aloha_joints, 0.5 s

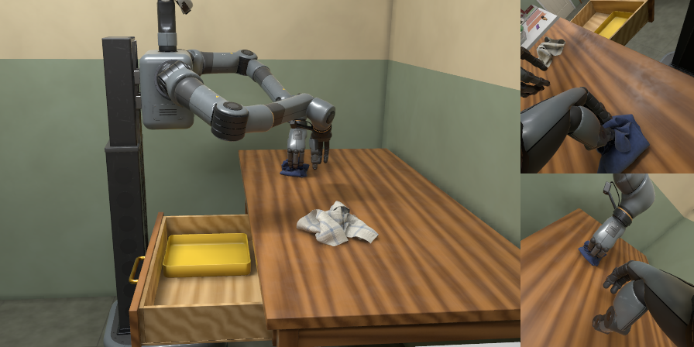R joints 35 67 -39 112 94 -59 -33, 537 -179 909, 0 2 -100, 30 95 2, 53, tips 17 12 123, 27 81 125, 6 82 124, -16 81 121. L joints 82 45 -93 103 98 -53 -35, 502 28 849, 6 32 -95, 22 92 32, 0, tips 15 -35 123, 24 -52 125, 6 -53 125, -13 -48 121. Torso joints 647. Base. Camera 91 -1836 1376, 15 95 -29, 99 -15 1
[1.439, 0.792, -1.625, 1.791, 1.719, -0.930, -0.607, 0.00, 0.015, -0.035, 0.123, 0.024, -0.052, 0.125, 0.006, -0.053, 0.125, -0.013, -0.048, 0.121, 0.619, 1.171, -0.674, 1.950, 1.635, -1.038, -0.571, 0.55, 0.017, 0.012, 0.123, 0.027, 0.081, 0.125, 0.006, 0.082, 0.124, -0.016, 0.081, 0.121, 0.647, 0.000, 0.000, 0.000]

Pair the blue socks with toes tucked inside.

[1.443, 0.762, -1.627, 1.797, 1.697, -0.924, -0.563, 0.00, 0.021, -0.067, 0.109, 0.023, -0.034, 0.116, 0.006, -0.042, 0.120, -0.013, -0.048, 0.121, 0.619, 1.171, -0.673, 1.949, 1.635, -1.038, -0.572, 0.55, 0.017, 0.011, 0.123, 0.027, 0.081, 0.125, 0.006, 0.083, 0.124, -0.016, 0.082, 0.121, 0.647, 0.000, 0.000, 0.000]
